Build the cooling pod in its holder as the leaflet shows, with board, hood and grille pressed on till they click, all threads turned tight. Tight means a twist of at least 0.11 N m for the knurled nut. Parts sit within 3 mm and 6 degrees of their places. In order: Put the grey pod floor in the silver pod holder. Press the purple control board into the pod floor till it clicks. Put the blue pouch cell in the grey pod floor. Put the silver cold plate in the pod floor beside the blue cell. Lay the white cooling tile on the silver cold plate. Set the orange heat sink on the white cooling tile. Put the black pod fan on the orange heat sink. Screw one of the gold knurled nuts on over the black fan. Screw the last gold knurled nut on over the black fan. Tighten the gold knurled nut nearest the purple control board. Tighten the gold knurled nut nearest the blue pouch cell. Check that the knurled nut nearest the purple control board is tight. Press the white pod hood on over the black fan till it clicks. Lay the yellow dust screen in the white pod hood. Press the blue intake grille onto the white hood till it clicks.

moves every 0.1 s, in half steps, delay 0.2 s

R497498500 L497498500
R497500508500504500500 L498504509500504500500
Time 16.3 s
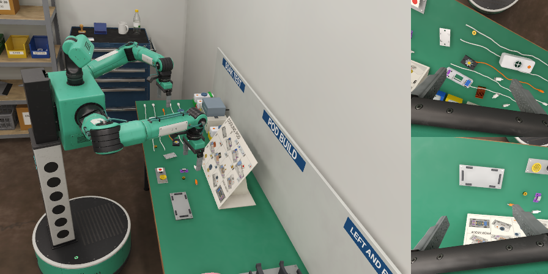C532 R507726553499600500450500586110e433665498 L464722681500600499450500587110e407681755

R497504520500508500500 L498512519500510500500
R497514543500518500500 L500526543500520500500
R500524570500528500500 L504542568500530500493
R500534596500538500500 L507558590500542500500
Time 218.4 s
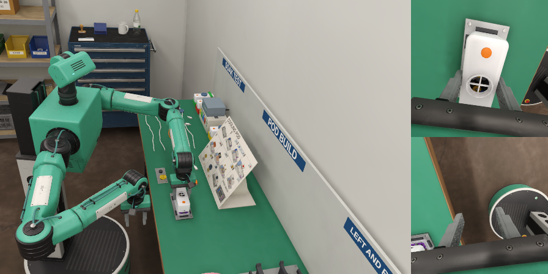C532 R456765498501600500403501475055e395711427 L500777551500600500403500476055e474711641

L498506503
L498508503
L498508503
L499506502
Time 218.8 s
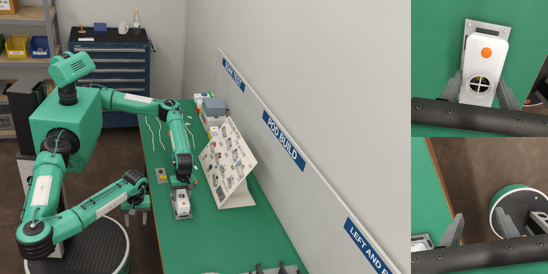C532 R456765498501600500403501475055e395711427 L500779551500600500403500476055e474712641

L499506502
L497506500
L496506502
L498504503
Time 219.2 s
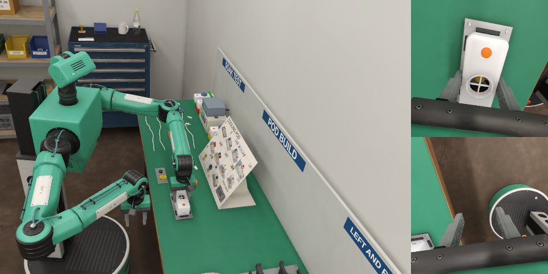C532 R456765498501600500403501475055e395711427 L500781551500600500403500476055e474713641

L498506503
hold
L499506502
hold
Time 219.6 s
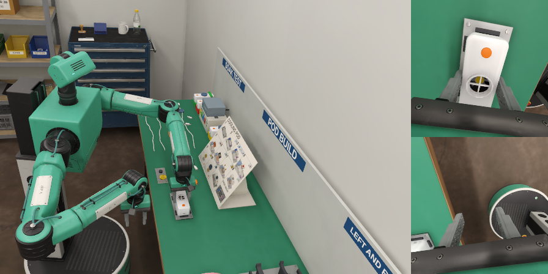C532 R456765498501600500403501475055e395711427 L500782551501600499403500476055e474713641

L499498502500500500500
hold
hold
hold
hold
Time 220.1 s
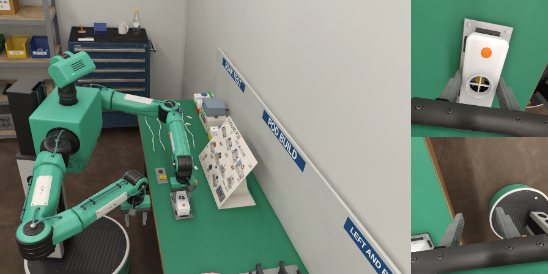C532 R456765498501600500403501475055e395711427 L500782551500600500403500476055e474713641

hold
hold
L498498503
hold
L498500503
L498502503
hold
L498504503
L498506503
L498508503
hold
hold
L499498502500500500500
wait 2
